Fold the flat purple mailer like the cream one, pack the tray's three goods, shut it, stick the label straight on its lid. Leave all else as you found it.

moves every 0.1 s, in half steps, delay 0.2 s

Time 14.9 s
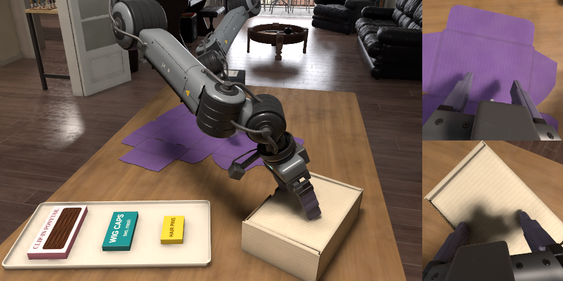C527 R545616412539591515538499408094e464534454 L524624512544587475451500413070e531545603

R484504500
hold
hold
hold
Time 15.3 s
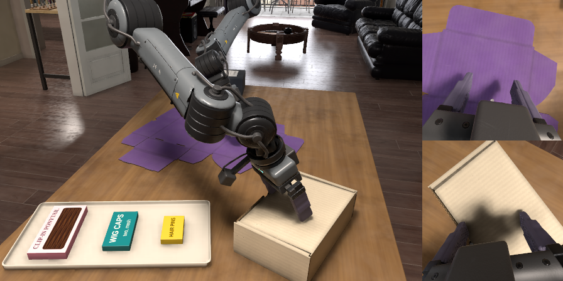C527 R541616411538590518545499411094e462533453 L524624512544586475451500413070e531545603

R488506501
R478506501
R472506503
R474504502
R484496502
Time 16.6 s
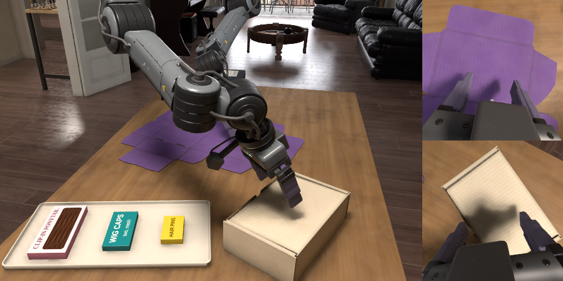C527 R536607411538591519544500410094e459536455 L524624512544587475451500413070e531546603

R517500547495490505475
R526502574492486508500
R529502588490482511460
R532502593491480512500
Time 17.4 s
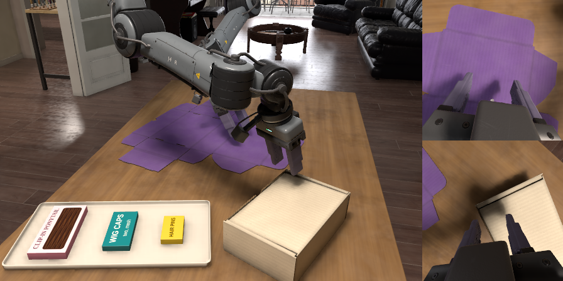C527 R545607439523596516562498421038e464542469 L524624512544587475451500413070e531546603

R532508591491478512490 L500502500
R531522587491478512500 L498512500
R530538583491478512495 L498524500
R525550580491478512500 L499540502
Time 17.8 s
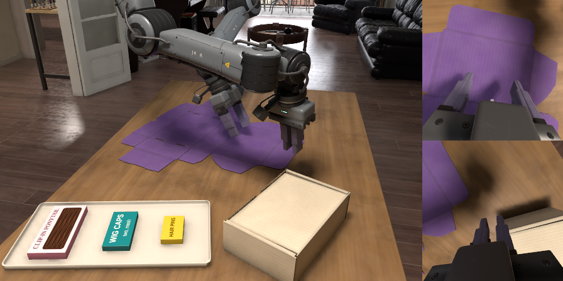C527 R552609459512599511574499432014e470542476 L524624512544587475451500413070e530546603

R525554578490478511493 L498546500
R526558574490480511500 L499538504
R521562565492482510500 L497526507
R511560538495490505500 L499518506
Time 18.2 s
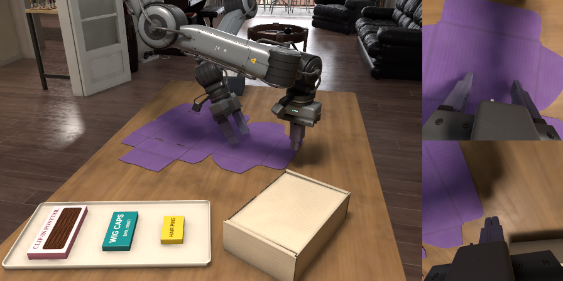C527 R558620477501600505584502446000e479537479 L524633512544587475451500413070e526547602

R499554513
R494534499500500500500
hold
hold
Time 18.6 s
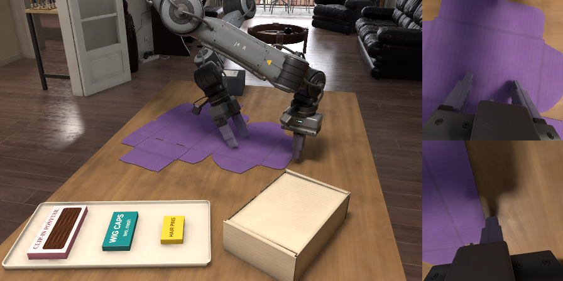C527 R560633484497600502587504451000e487533482 L524633513544586475451500413070e526547601

R496500501500500500500
hold
R496506501
R496512501
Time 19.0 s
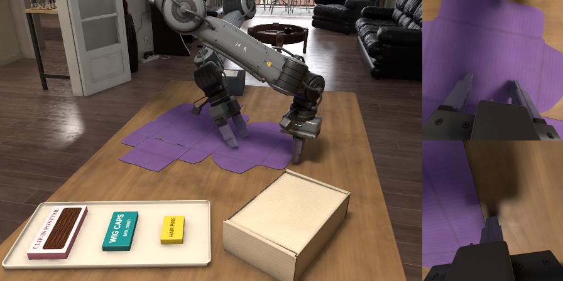C527 R560633484497600502587503451000e487533482 L524633513544586475451500413070e526547601

R497514503
R497512503
R489508507
R482504510
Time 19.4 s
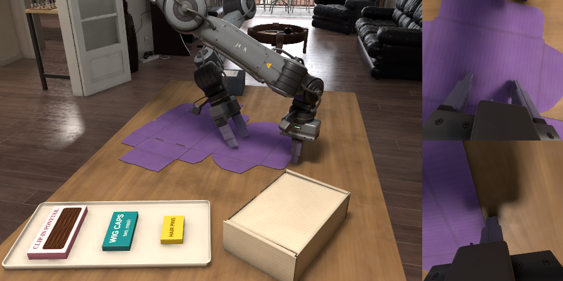C527 R560635484497600502587503451000e488532483 L524633513544586475451500413070e526547601

R480502511
R487496507
R485490508
R485482508
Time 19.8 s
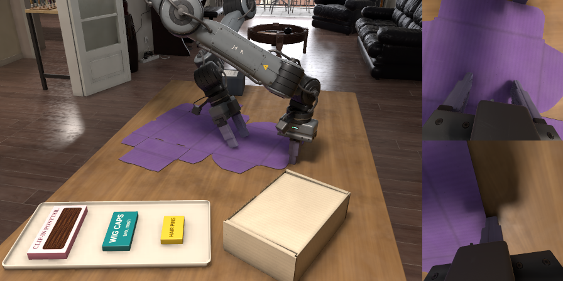C527 R559635484498600501587502451000e484535482 L524633513544586475451500413070e526547602

R482474510
R477468514
R469464518
R462464521
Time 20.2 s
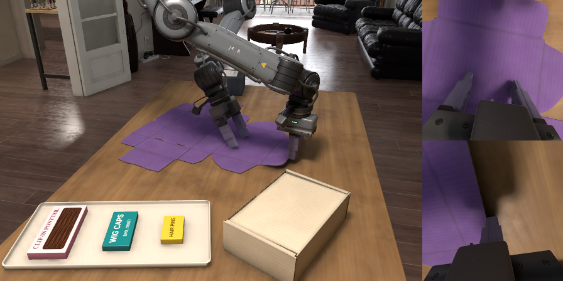C527 R558629485498600501587502451000e479538481 L523633513544586475451500413070e526547602

R455470527
R447478529500500502500
R444488532500500500500 L499516506
R440500533500500500500
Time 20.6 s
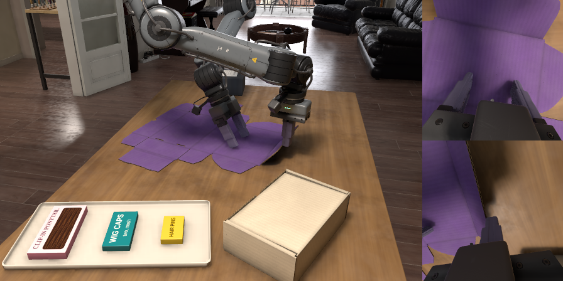C527 R552621488499600500587501451000e469544484 L523633513544586475451500413070e526547602

R440512535500500500500
R442524532
R446540531
R454538523
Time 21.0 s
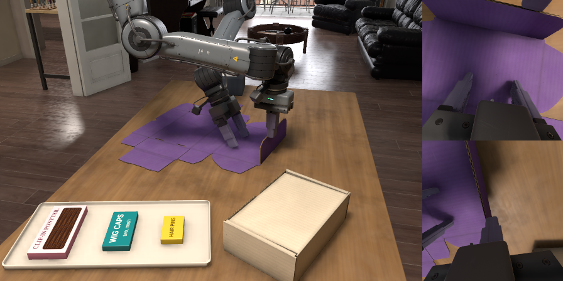C527 R541619494501600499587499451000e457549487 L523633513544586475451500413070e526547602

R465506508502512500500
R473470492500526500500
R477462481500532502500
R480470476500532502500
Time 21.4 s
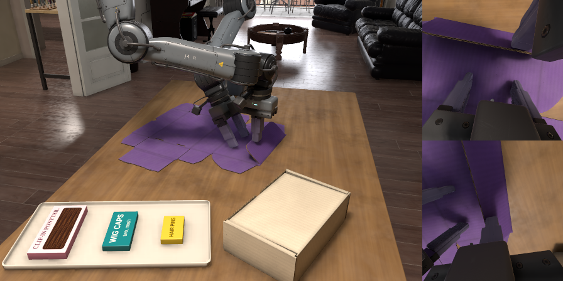C527 R533622497501600500584499445000e449551489 L523633513544586475451500413070e526547601

R481480474500532500500
R481488474500534500500 L499514506
R483492471500532500500 L499504506
R485492473500530500500 L500488508503500503500
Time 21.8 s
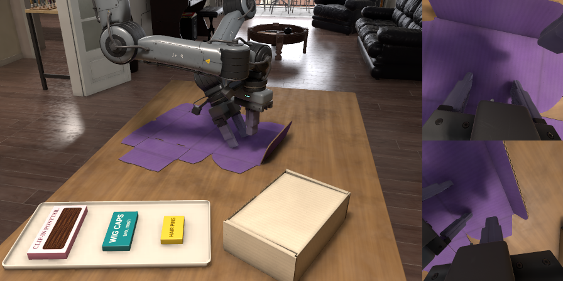C527 R529616492500600500568500427000e445553496 L523633513544586475451500413070e526547601

R487492478500526500500 L506470515506500509500
R492494483500520500500 L513460520508500515500
L512474516505500511500
L504492507
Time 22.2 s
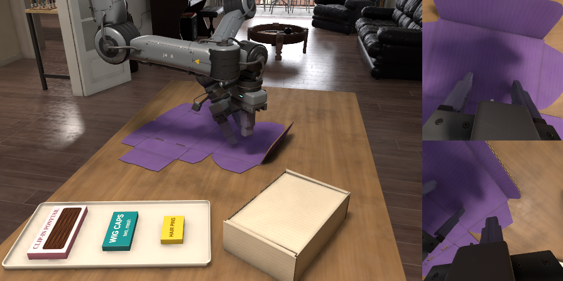C527 R526614487500600500551500414000e442553498 L524629515540589478451500413070e527547608

R498500499498500500500
R500500498
hold
hold
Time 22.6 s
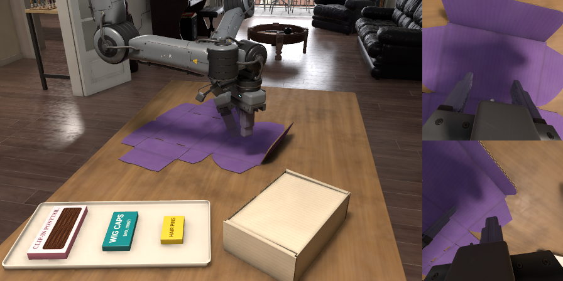C527 R525614486500600500548499412000e442553498 L525627516537591479451500413070e526547610

hold
B496500500
B484499501
B469498502
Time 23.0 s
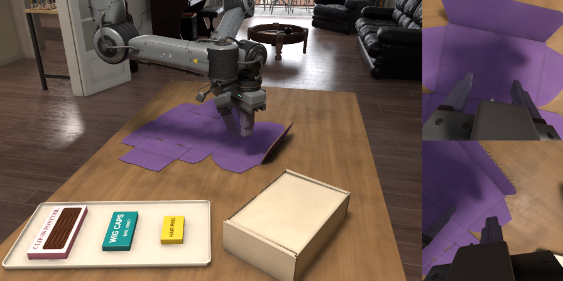C527 R525614486500600499548499412000e441553498 L525627516537590479451500413070e526547610

R491504504 B456496502
B448495502
B446495503
B449496503
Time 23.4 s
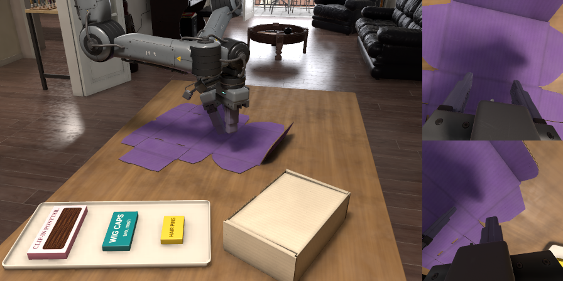C527 R510614494500600500549500413000e426553505 L509627524537591479452500413070e509547618

B458497502
B472498501
B488499500
hold
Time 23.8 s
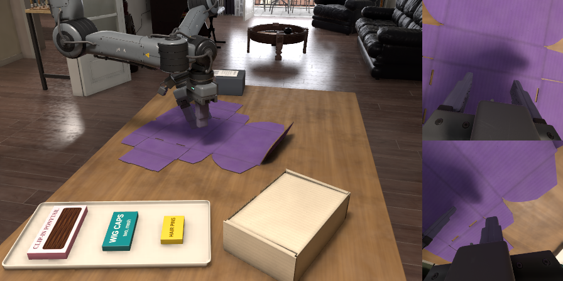C527 R492615503500600500549500413000e409553513 L491627533537591480452500412070e492547626

hold
hold
hold
hold
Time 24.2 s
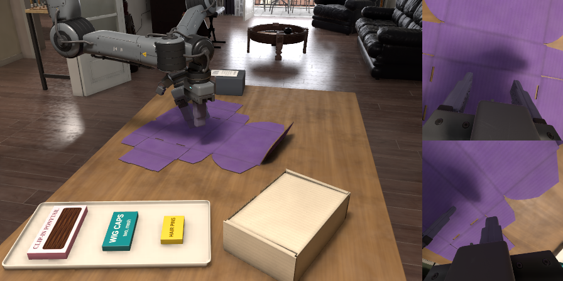C527 R493614502500600499549499413000e409553513 L492627533537590479452500412070e492547626

hold
R504502493500508500500 L520502497500500502500
R511504485500518500500 L542504494
R519506477500528500500 L566504491503500503500
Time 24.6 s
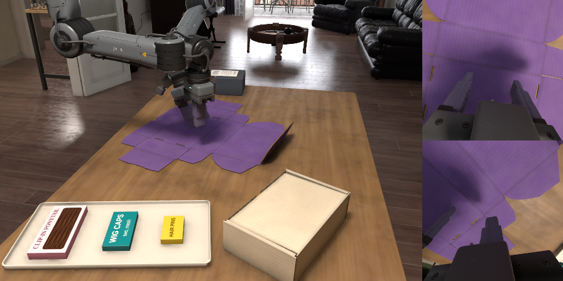C527 R493615502500600500547499412000e409553513 L493627532537591480452500412070e491547626

R523508474500532500500 L580504489503500505500
R524508470500534500500 L586506488503502505500
R522508470500536500500 L586506488503502503500
R522508470500536498500 L585504486501500504500
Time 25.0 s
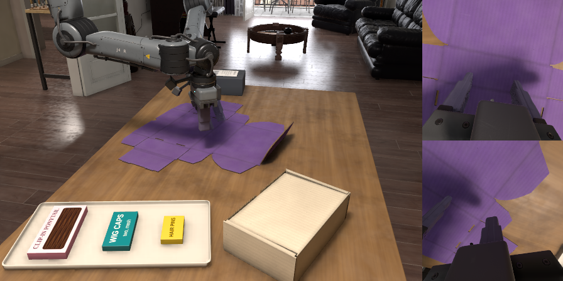C527 R497616496500600500526500403000e413552510 L510628530534592482452500413070e489548626

R522510470500536498500 L586506488501500506500
R524508472500536500500 L573520489e516494463
R524508472500536500500 L556532493503500503500
R524508472500536500500 L529532499
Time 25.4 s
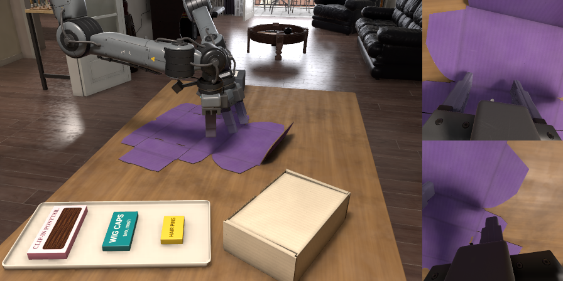C527 R502618490500600500498500400000e417551507 L528631527531594483451500413070e490548619

R520510471500536500500 L505524503
R520510471500536500500 L497518505
R521512466500534500500
R523520458501534498500
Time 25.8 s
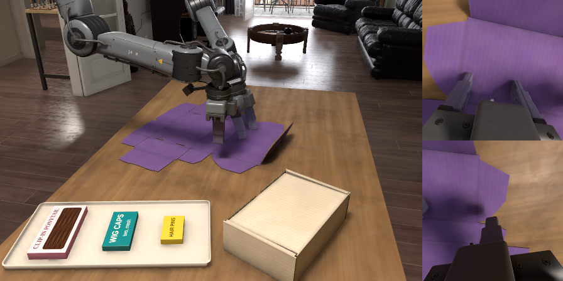C527 R507620483500600500471500404000e422550504 L531634527530594484451500413070e491547616

R519534448501530498500
R512552448503518497500
R507560453503508497500
R502550473
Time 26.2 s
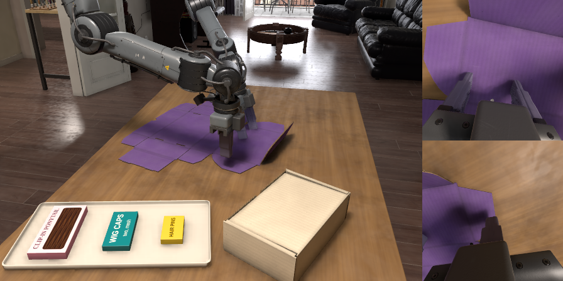C527 R512628473501600502452502412000e430547498 L531634527530594484451500413070e491547616

R501532496
R505516513500498500500
R508504519
R509502521
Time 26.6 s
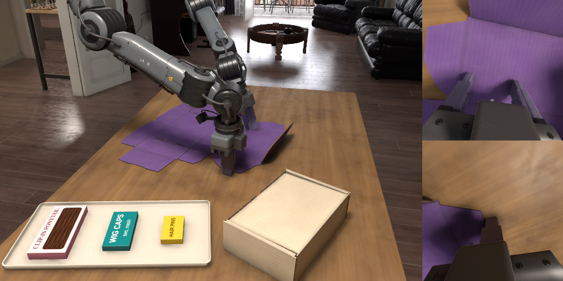C527 R512635470501600502451503413000e434544495 L531634527530594484451500413070e491547616

R503496514
R503488514
R503480514
R506472517
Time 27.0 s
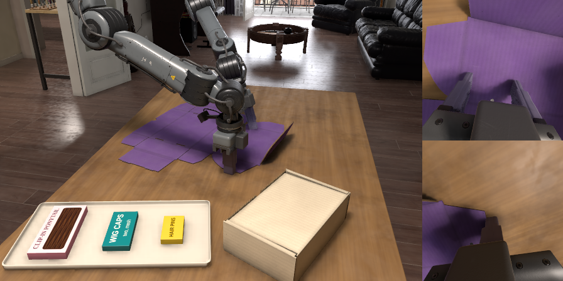C527 R513634471501600502451502413000e434544496 L531634527530594484451500413070e491547616

R507464523
R511460530
R517462537
R521468544
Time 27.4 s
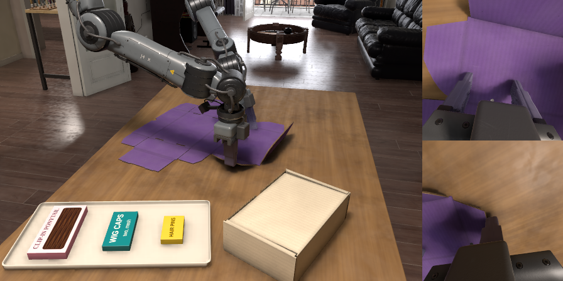C527 R515627473501600501451502413000e432546498 L531634527530594484451500413070e491547616

R524474552502500500500
R525486556500500500500
R525498556498500500500
R525512554498500500500
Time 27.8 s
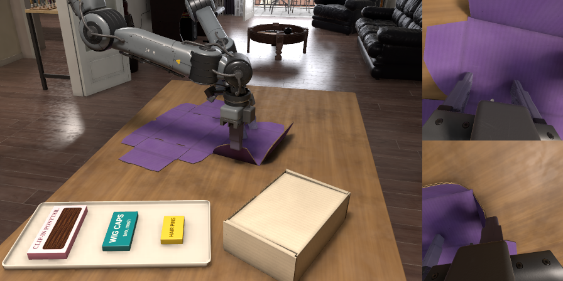C527 R520620482501600501451501413000e434546502 L531634527530594484451500413070e491547616

R522522548
R518530543498500500500
R519532537
R513536528
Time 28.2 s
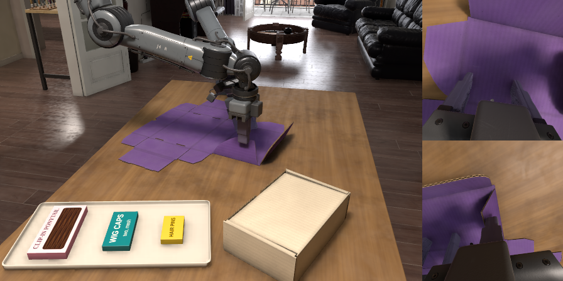C527 R525623492500600500451500413000e439544504 L531634527530594484451500413070e491547616

R508536519
R503532512
R499526504
R494524501
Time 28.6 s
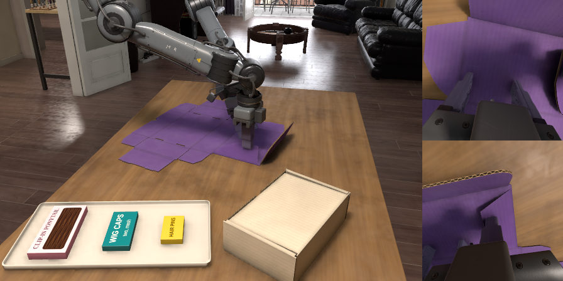C527 R528631497500600499451500413000e444541505 L531634527530594484451500413070e491547616

R490520500
R490516500
R490514500500498502500
hold
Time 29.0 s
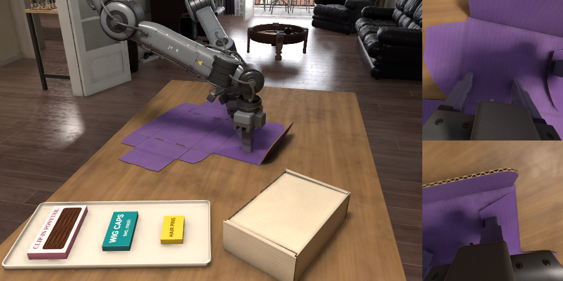C527 R528633497501600500451500413000e445540505 L531634527530594484451500413070e491547616

hold
L497496505500500500497
L500474508503500503475
L509458510507500511500
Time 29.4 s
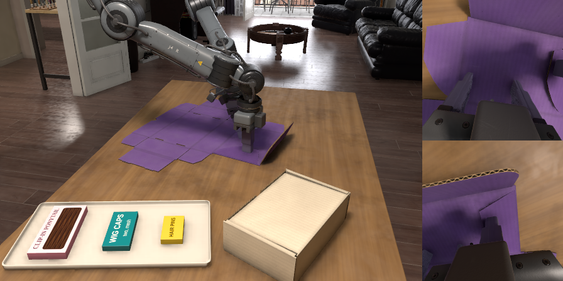C527 R528633497501600500451501413000e445540505 L531633527529594484451500413070e491548617

L520456516510500518460
L537470528512500524500
L553486541514500525473
L561496551514500523500
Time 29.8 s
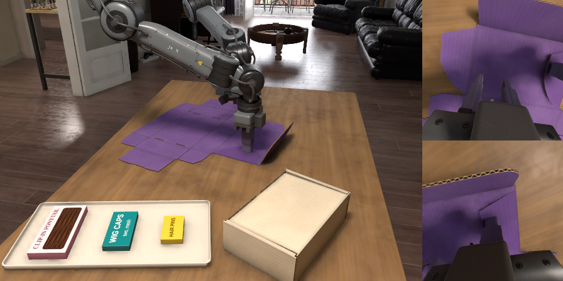C527 R528633497501600500451501413000e445540505 L537625531517598490451500413023e489548614

L564502555511500522491
L561516560506500517500
L555528559503500512500
L544540555499500506500
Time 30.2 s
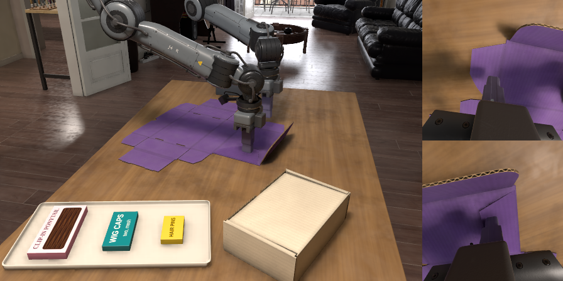C527 R528633497501600500451501413000e445540505 L551626543501600498451499413000e495545607

L534544541
L516538523498500500500
L501528504
L491516488
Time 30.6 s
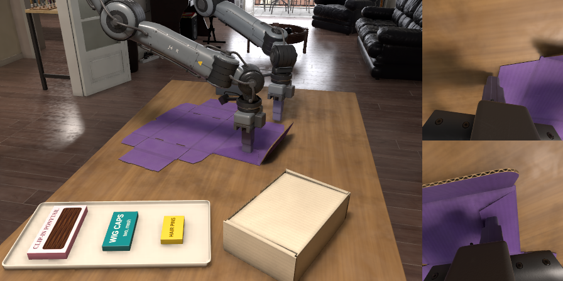C527 R528633497501600500451501413000e445540505 L558634552498600497451497413000e501541607

L488506482
R490514500 L485502481
L489498486
L489488486
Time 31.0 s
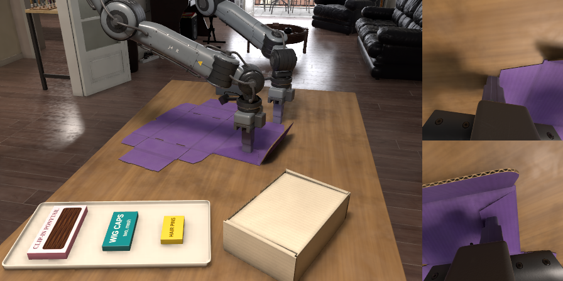C527 R528633497501600500451500413000e445540505 L558635550499600498452498412000e501541606

L488478484
L486472483e493504504
L485466479
L481462472
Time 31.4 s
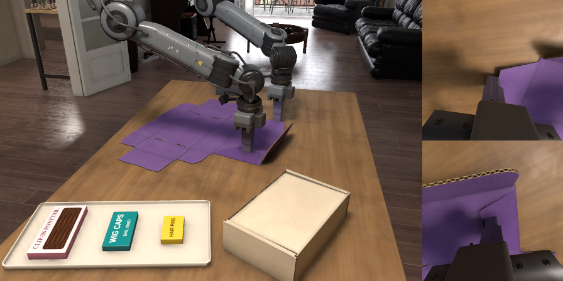C527 R527633497500600500451500413000e445540505 L557631550499600498452498412000e500542607

L477462464
L471468457498500500500
L470476452
L467488448500500500500
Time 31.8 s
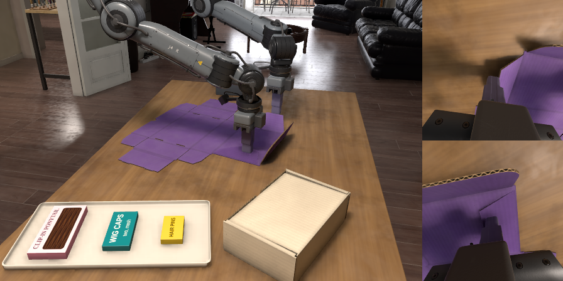C527 R527633497500600500451500413000e445540505 L554622544499600499452498412000e497543605

L467498446501500498500
L467512448
L471518453
L474522459
